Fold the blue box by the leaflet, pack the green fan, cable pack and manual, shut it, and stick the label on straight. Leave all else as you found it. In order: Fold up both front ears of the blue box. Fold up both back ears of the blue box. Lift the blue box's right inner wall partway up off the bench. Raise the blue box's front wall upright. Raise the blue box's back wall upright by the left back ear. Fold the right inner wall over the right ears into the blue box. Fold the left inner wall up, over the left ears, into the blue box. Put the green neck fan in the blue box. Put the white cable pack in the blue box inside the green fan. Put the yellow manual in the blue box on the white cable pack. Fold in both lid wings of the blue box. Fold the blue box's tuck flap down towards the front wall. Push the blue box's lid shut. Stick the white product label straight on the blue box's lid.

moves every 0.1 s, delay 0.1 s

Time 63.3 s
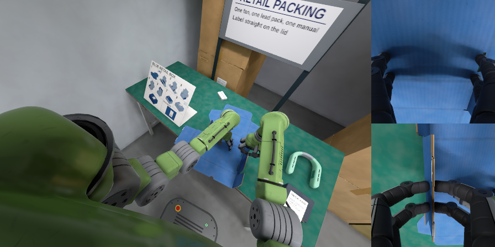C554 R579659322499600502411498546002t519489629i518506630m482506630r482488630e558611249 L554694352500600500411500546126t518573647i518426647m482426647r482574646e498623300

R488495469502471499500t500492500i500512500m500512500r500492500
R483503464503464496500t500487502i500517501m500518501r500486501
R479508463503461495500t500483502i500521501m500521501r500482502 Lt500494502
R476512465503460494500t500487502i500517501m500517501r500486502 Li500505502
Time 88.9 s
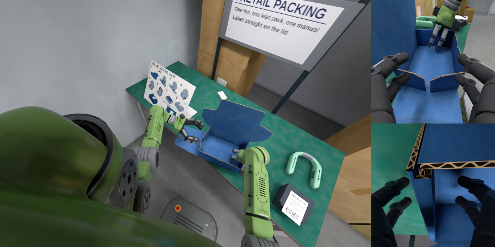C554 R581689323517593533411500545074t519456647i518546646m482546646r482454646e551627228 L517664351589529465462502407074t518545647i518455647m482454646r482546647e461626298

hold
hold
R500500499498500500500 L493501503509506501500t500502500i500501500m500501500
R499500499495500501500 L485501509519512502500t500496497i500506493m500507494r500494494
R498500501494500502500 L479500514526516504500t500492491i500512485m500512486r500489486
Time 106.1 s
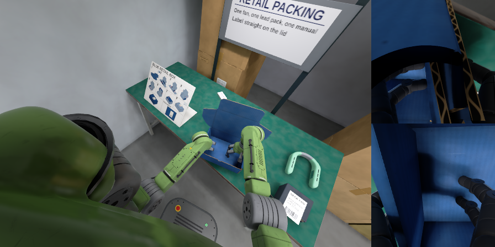C554 R577694328502600499410502544077t519454647i518547647m482546647r482454646e557621255 L531693351520588543410500543020t518518627i518483627m482485629r482515626e464641270

L498502500t500495499i500510496m500515492r500492497
L500503500m500515492r500491497
Ri500499502 L500504500t500497499i500508496m500515491r500491496
L500505499t500497499i500508496r500490496
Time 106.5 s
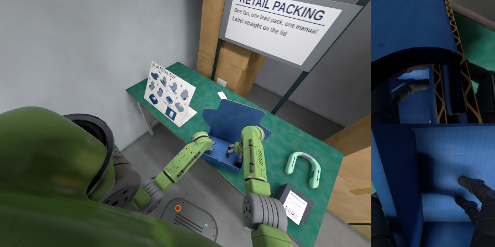C554 R577694328502600499410502544077t519454647i518546646m482546646r482454646e557621255 L531693351520588543410500543010t518514627i518488627m482489629r482513626e465641270

Rm500497501 Lt500496498m500514490r500489495
Li500507496m500514490
Ri500500502 Lt500495498m500515490r500488494
Rm500498501 Li500508495m500515489r500487494
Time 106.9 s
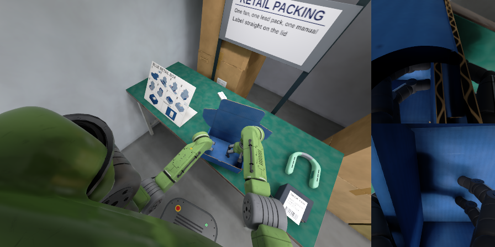C554 R577694328503600499410503544076t519454647i518546646m482545646r482454646e557621255 L531694351520588543410499543007t518513626i518490626m482491629r482513626e465641270

Lm500516489
L499507499t500494497i500508495m500516488r500486493
L499511499t500495497r500487493
L499515498t500497499i500505497m500513491r500490496
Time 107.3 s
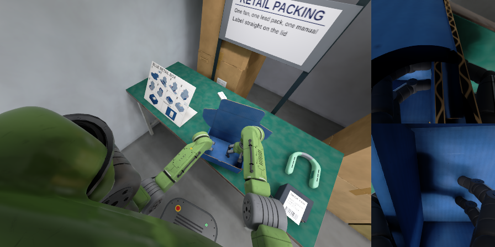C554 R577694328503600499410503544076t519454647i518546646m482545646r482454646e558621255 L531694351520588543410499543006t518513626i518491626m482492629r482513626e465641270

Ri500500502m500498501 L498519498t500498499i500504497m500512492r500491497
Rm500498501 L497523497t500499500i500503498m500510493r500493498
L497525497i500502499m500509494
Ri500500502 L496527497i500501499r500494498
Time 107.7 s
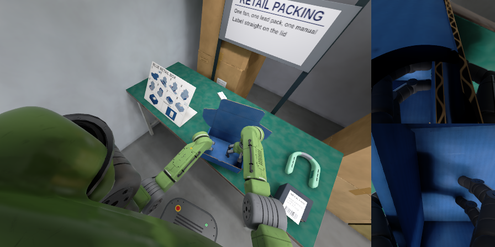C554 R577694329503600500410503544077t519454647i518546646m482546647r482454646e558621256 L531694352520588543410500543006t518513626i518491625m482492628r482513626e466641271

L496527497t500499500m500508495
hold
Li500499500m500507496r500494498
Ri500499502 L496524498t500499500
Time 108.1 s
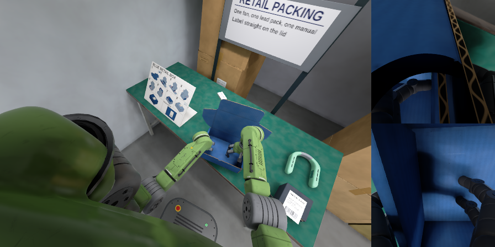C554 R577694329503600500410503544077t519454647i518547647m482546647r482454646e558622256 L531695352519589541410499543006t518514626i518492625m482492628r482514627e466641272

hold
Rm500497500
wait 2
L497515499
L499504500
Ri500498501 L500500501
